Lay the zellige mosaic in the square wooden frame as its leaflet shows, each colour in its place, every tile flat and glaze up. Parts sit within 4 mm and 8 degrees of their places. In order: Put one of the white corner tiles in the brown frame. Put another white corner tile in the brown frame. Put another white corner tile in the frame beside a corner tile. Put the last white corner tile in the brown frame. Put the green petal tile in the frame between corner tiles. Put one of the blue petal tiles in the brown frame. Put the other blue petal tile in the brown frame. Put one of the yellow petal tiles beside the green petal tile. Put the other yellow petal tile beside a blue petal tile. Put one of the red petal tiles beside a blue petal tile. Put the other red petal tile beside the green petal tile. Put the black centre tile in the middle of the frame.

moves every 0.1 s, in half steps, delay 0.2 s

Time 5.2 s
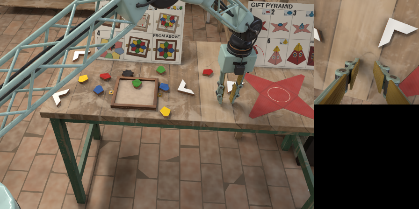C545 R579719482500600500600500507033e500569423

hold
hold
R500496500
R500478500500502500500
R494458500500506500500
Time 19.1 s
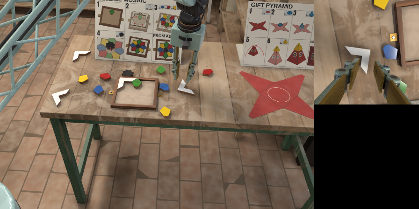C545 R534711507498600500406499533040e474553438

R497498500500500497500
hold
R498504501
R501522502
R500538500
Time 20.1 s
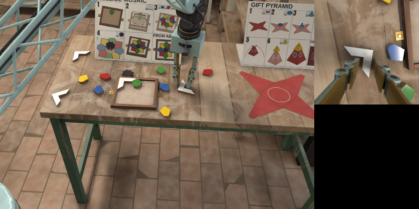C545 R535718507500600500406500534040e476557440

R500500500500500500460
hold
hold
hold
hold
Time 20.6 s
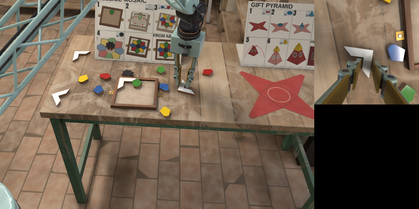C545 R535719507500600500406500534023e476557440

hold
R500496500
R500480500500498500500
R495460497500494500500
R471446480500482500500
R446448464500470500500
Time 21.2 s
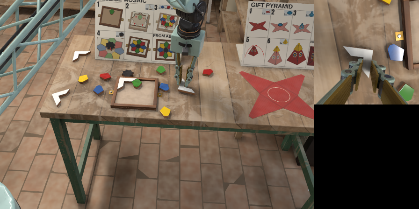C545 R535716507500600500405500533021e475556439

R428466451498462501500
R420488445497460503500
R417500442495462504500
R416502440495462504500
R416502443495462504500
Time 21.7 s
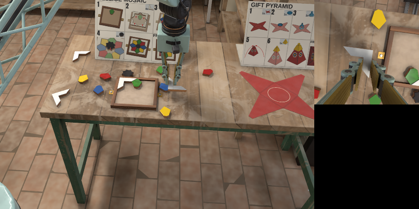C545 R518708496501600502400501502021e466539432

R417504444497462503500
R424508446497462503500
R433512451495462504500
R452518467495462504500
R469518479497460503500
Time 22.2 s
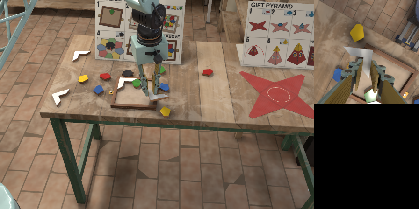C545 R497709480502600502406502467021e456527428

R487514490497452503500
R496506495497444503500
R500500500498434501500
R500500500500424500500
R500500500500420500500
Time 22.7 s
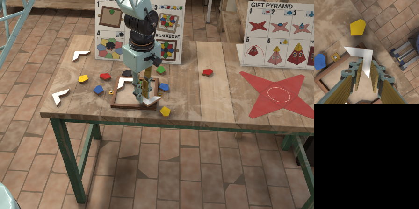C545 R491712476500600500430500428021e454526428

R500500500500422500500
R500498500500440500500
R500498500500460500500
R500500500500480500500
hold
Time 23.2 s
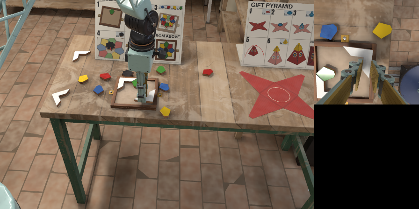C545 R491712476500600500488500401021e454526428

hold
hold
R500500500500498500500
R500504500
R500514500
R500522500
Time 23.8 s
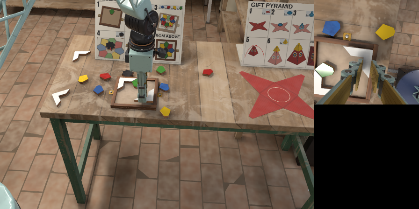C545 R491712476500600500495500400021e454526428

R500522500
R500514500502500499500
R500506500
hold
hold
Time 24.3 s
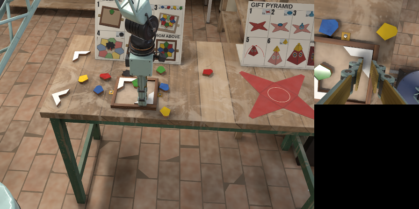C545 R491717476500600500495500400021e456529430

R500502500500500500510
R500502500500500500508
hold
hold
R499496498
R499478498500502500500
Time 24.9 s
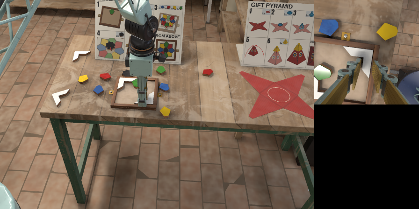C545 R491717476500600500495500400031e456529430

R492460499500506500511
R460454502500516500500
R426462505500528500500
R403478506500532500500
R399492507498532501500
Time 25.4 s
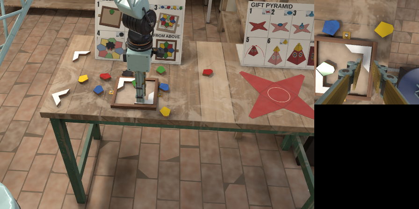C545 R488710476500600501489501401031e451524427

R397502505498532504500
R397502505500532503500
R396502504500532503500
R395502505500532503500
R397502505500532503500
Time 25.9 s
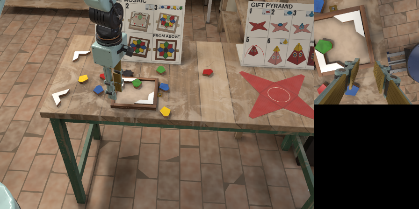C545 R461708477501600501459501409040e434517430

R397502505501532504500
R397502505500532506500
R397502505498532504500
R399502507500532503500
R399504504501532504500
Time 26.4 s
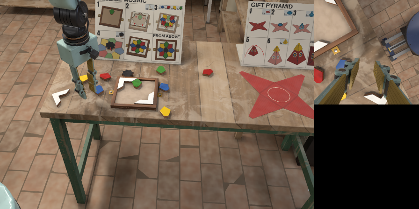C545 R433708478502600500433501425040e416515434

R406506503501528504500
R417508504501526504500
R437514503500520506500
R460518502498514504500
R481514503
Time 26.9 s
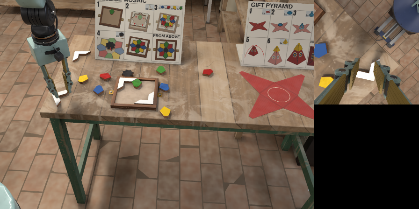C545 R407709479502600501415502447040e399514438

hold
hold
hold
R500500500501500502500
R500510500
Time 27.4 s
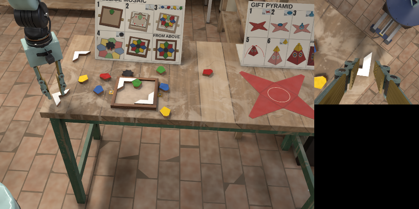C545 R401712479501600500412501453040e396516440

R500530500
R500540500
R500532500
R500516500
hold
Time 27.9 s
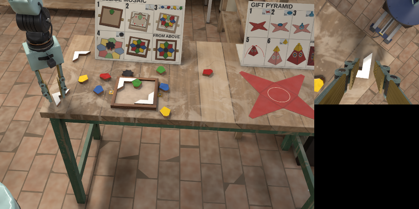C545 R401717479500600500412500453040e397519444

hold
R500500500500500500460
hold
hold
hold
hold
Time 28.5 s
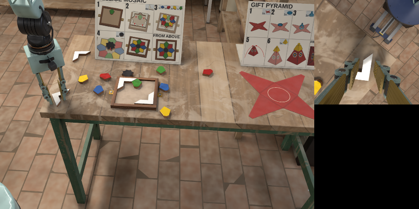C545 R401719480500600500412500453040e397521446

hold
R500496500
R500478500500498500500
R504458499500492500500
R531448497500480500500
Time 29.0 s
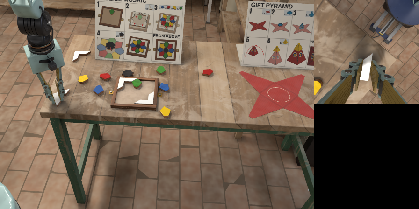C545 R401719480500600500412500453021e397521446

R563452497500468500500
R584470498498464501500
R593488495498464501500
R597500497499464498500
R598500496500464497500
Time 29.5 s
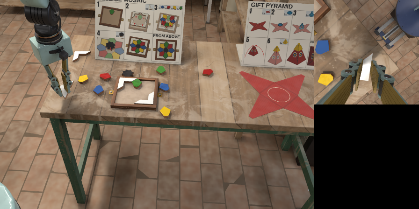C545 R413708479499600501424500435021e404513436

R596502496500464494500
R597504494500464494500
R596502496499464496500
R597502497500464497500
R597502497500464497500
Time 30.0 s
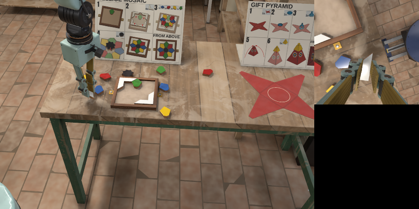C545 R439708478498600500450499413021e422515433

R596506496502464496500
R587508495501466494500
R578512497500470494500
R557516499499478496500
R536520499500484497500
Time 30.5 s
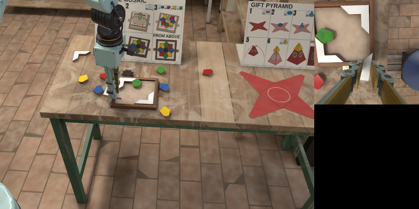C545 R464709477498600500482500402021e438519430

R514514498
R504504499502496496500
R498498501
hold
hold
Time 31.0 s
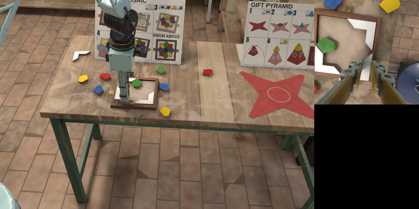C545 R473712477499600500495500400021e444523431

R500502500
R500506500
R497516500
R497522500
R500520500
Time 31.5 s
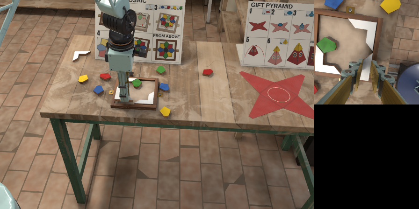C545 R473713477500600500495500400021e444523431

R500514500
R500506500
R500502500
hold
hold
